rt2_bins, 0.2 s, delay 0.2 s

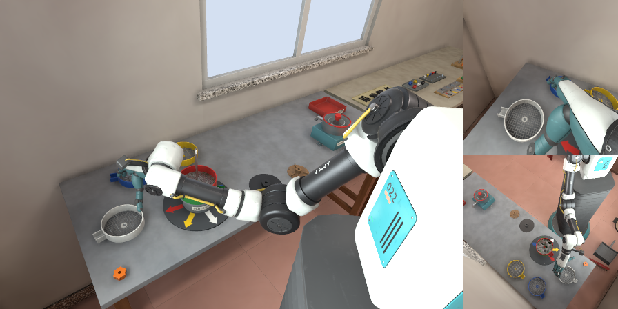R 613 -298 144, 32 27 -91, 64 -76 0, 96, tips 15 -37 106, 21 130 107, 4 131 108, -13 131 104, -30 124 85. Base. Camera 267 269 790, 6 -78 -63, -99 -10 3

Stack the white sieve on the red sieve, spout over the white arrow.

0 135 131 106 128 128 134 0 128 128 128 128 128 128 128 128 128 128 128 128 128 128 128 128 128 128
